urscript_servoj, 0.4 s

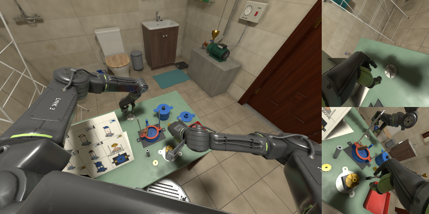R joints 61 31 -90 130 26 -79 52, 350 -10 132, 11 -12 -99, 70 71 -1, 14, tips 15 26 124, 15 67 126, 6 43 74, -10 40 66, -22 40 59. L joints 87 29 -120 71 83 -94 140, 495 310 88, -18 -3 -98, 16 -99 0, 18, tips 15 -24 124, 15 -70 126, 6 -44 74, -10 -40 66, -21 -39 59. Torso joints 458. Base. Head 11 50. Camera 99 16 662, 63 12 -77, 19 -98 0
servoj([1.0573, 0.5354, -1.5776, 2.2657, 0.4537, -1.3737, 0.9062]) # right
rq_move(217) # right
set_thumb([0.015, 0.026, 0.124]) # right
set_index([0.015, 0.067, 0.126]) # right
set_middle([0.006, 0.043, 0.074]) # right
set_ring([-0.010, 0.040, 0.066]) # right
set_little([-0.022, 0.040, 0.059]) # right
servoj([1.5208, 0.5093, -2.1009, 1.2402, 1.4405, -1.6434, 2.4418]) # left
rq_move(207) # left
set_thumb([0.015, -0.024, 0.124]) # left
set_index([0.015, -0.070, 0.126]) # left
set_middle([0.006, -0.044, 0.074]) # left
set_ring([-0.010, -0.040, 0.066]) # left
set_little([-0.021, -0.039, 0.059]) # left
set_torso([0.458])
set_base([0.000, 0.000, 0.0000])
set_head([0.1956, 0.8730])

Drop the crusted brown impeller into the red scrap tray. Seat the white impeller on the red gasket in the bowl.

servoj([1.0642, 0.5219, -1.5707, 2.2681, 0.4644, -1.3897, 0.9094]) # right
rq_move(220) # right
set_thumb([0.015, 0.027, 0.124]) # right
set_index([0.015, 0.068, 0.126]) # right
set_ring([-0.010, 0.040, 0.065]) # right
set_little([-0.022, 0.039, 0.059]) # right
servoj([1.4574, 0.4550, -2.1093, 1.0497, 1.5106, -1.6200, 2.4501]) # left
set_head([0.1938, 0.8727])
